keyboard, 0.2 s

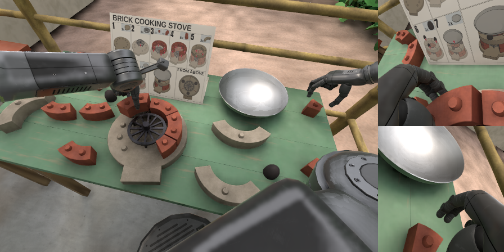R 513 458 460, 0 100 0, -74 0 68, 64, tips 15 7 125, 23 86 126, 7 86 126, -10 40 66, -22 39 59. L -178 443 417, -1 100 -1, 49 -1 -87, 41, tips 15 -17 125, 24 -73 125, 6 -73 125, -10 -43 55, -22 -42 51. Base. Head -29 52. Camera 1343, 2 82 57, 100 -3 0

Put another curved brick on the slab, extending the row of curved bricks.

L> d1 f14 s1 x15
